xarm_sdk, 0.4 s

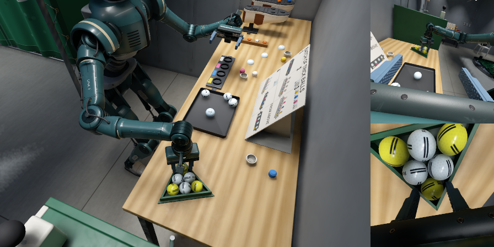R 507 -430 39, -1 0 -100, -85 -53 1, 51. L 480 130 249, 0 -100 -7, -100 -1 3, 110. Base. Camera 690 -840 794, -25 61 -75, 92 38 0
right.set_servo_cartesian([507.4, -429.7, 39.2, 179.7, 0.3, -57.7])
right.set_gripper_position(396)
left.set_servo_cartesian([480.1, 130.4, 249.4, 156.4, -85.6, -66.0])
left.set_gripper_position(850)
base.move(0.0, 0.0, 0.0)

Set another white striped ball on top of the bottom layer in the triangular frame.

right.set_servo_cartesian([500.7, -396.6, 83.1, 180.7, 0.2, -56.7])
base.move(0.0, 0.2, 0.0)
